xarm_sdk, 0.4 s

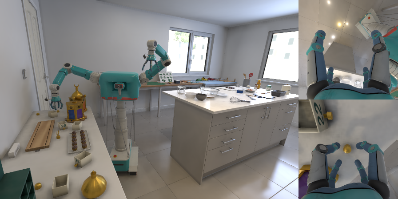R 220 -623 47, -1 0 -100, -99 -15 1, 55, tips 0 -34 124, 34 0 123, 0 34 124, -34 0 123. L 377 319 483, 0 0 -100, 0 -100 0, 126, tips 0 73 123, 73 0 123, 0 -73 123, -73 0 123. Base. Camera 1714 241 577, -96 5 -27, 4 100 4
right.set_servo_cartesian([220.0, -622.6, 46.6, 179.5, -0.2, -81.7])
right.set_gripper_position(373)
right.move_thumb(0.0, -34.5, 123.8)
right.move_index(34.2, 0.0, 123.4)
right.move_middle(0.0, 34.3, 123.7)
right.move_ring(-33.8, 0.0, 123.3)
left.set_servo_cartesian([377.2, 318.6, 483.4, 179.8, 0.0, 0.2])
left.set_gripper_position(850)
left.move_thumb(0.0, 72.7, 123.1)
left.move_index(72.8, 0.0, 123.1)
left.move_middle(0.0, -72.8, 123.1)
left.move_ring(-72.8, 0.0, 123.1)
base.move(0.0, 0.0, 0.0)

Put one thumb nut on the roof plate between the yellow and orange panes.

right.set_servo_cartesian([220.0, -619.1, 35.6, 179.5, -0.2, -81.7])
right.set_gripper_position(289)
right.move_thumb(0.0, -27.4, 123.8)
right.move_index(28.2, 0.0, 123.4)
right.move_middle(0.0, 28.3, 123.7)
right.move_ring(-28.8, 0.0, 123.3)
